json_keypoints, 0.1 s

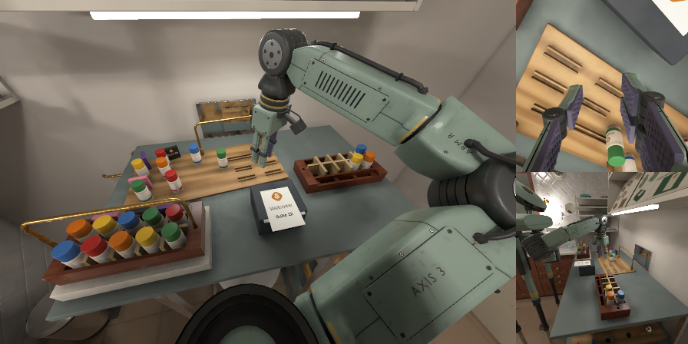R 622 -81 120, 7 11 -99, -71 71 2, 39. Base. Head -8 43. Camera 238 -11 419, 72 -10 -68, -13 -99 0
{"arm": {"points": [613.6, -93.6, 239.4, 643.1, -101.9, 119.7, 601.4, -60.1, 121.1]}, "base": [0.0, 0.0, 0.000], "head": [-0.134, 0.752]}

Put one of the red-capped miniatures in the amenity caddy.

{"arm": {"points": [616.4, -38.1, 239.8, 643.3, -49.2, 119.7, 603.1, -5.9, 121.2]}, "base": [0.0, -0.1, 0.000]}
